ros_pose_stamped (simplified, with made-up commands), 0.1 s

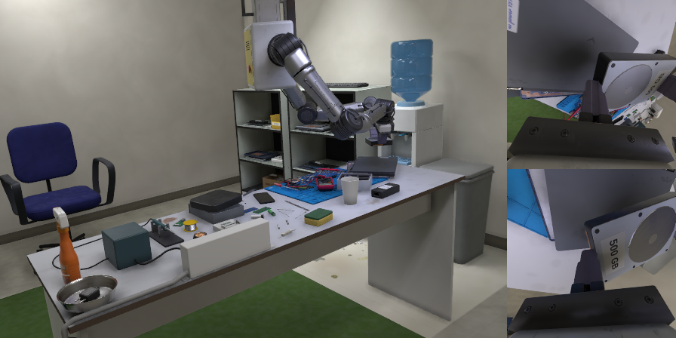R 505 -35 922, 7 32 -94, 16 93 33, 0. L 533 128 910, -6 -46 -89, -16 -87 46, 0. Base. Camera -294 -2005 1338, 9 97 -24, 99 -11 -7
right_pose: {position: {x: 0.5054, y: -0.0352, z: 0.9221}, orientation: {x: 0.088, y: 0.982, z: 0.167, w: 0.023}}
right_gripper: {position: 0.0000}
left_pose: {position: {x: 0.5327, y: 0.1283, z: 0.9103}, orientation: {x: 0.968, y: -0.084, z: -0.009, w: 0.236}}
left_gripper: {position: 0.0000}
base: {forward: 0.0000, left: 0.0000, turn_left: 0.000}

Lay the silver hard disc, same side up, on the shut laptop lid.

right_pose: {position: {x: 0.5061, y: -0.0253, z: 0.9247}, orientation: {x: 0.085, y: 0.979, z: 0.182, w: 0.026}}
left_pose: {position: {x: 0.5311, y: 0.1145, z: 0.9121}, orientation: {x: 0.964, y: -0.089, z: -0.011, w: 0.251}}
left_gripper: {position: 0.0002}
base: {forward: -0.0008, left: -0.0004, turn_left: 0.042}
